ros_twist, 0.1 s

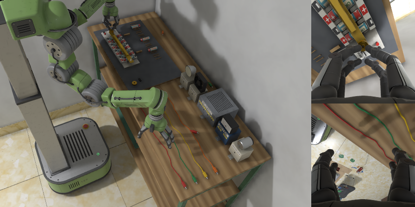R 331 -539 92, 0 -11 -99, 63 -77 9, 126, tips 18 -74 147, 18 74 147, -18 74 147, -18 -74 147. L 465 308 80, 0 0 -100, -84 54 0, 7, tips 18 12 147, 18 -11 147, -18 -11 146, -18 11 147. Base. Camera -49 -1109 1206, 33 52 -78, 88 -47 6

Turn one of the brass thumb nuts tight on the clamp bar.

right_twist: {linear: {x: 0.000, y: 0.000, z: 0.000}, angular: {x: 0.00, y: 0.00, z: 0.00}}
right_gripper: {position: 0.126}
right_thumb: {thumb_x: 0.000, thumb_y: 0.000, thumb_z: 0.000}
right_index: {index_x: 0.000, index_y: 0.000, index_z: 0.000}
right_middle: {middle_x: 0.000, middle_y: 0.000, middle_z: 0.000}
right_ring: {ring_x: 0.000, ring_y: 0.000, ring_z: 0.000}
left_twist: {linear: {x: -0.035, y: 0.004, z: 0.001}, angular: {x: -0.01, y: 0.01, z: 2.11}}
left_gripper: {position: 0.007}
left_thumb: {thumb_x: 0.000, thumb_y: 0.000, thumb_z: 0.000}
left_index: {index_x: 0.000, index_y: 0.000, index_z: 0.000}
left_middle: {middle_x: 0.000, middle_y: 0.000, middle_z: 0.000}
left_ring: {ring_x: 0.000, ring_y: 0.000, ring_z: 0.000}
cmd_vel: {linear: {x: 0.000, y: 0.000}, angular: {z: 0.00}}
